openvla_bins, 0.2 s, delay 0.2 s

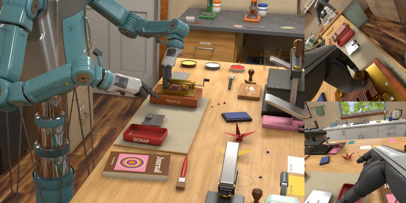R -41 -22 1625, 32 37 87, 92 11 -38, 72, tips 15 -12 123, 16 106 124, 6 44 75. L 59 -74 2007, -2 93 36, 24 -34 91, 14, tips 17 -26 125, 15 -66 126, 6 -44 72. Base. Camera 755, 2 -93 -36

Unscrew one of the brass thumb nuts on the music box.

128 128 128 128 128 128 190 128 128 128 128 128 128 128 128 128 128 128 128 128 128 128 28 119 123 128 136 132 128 128 128 128 128 128 128
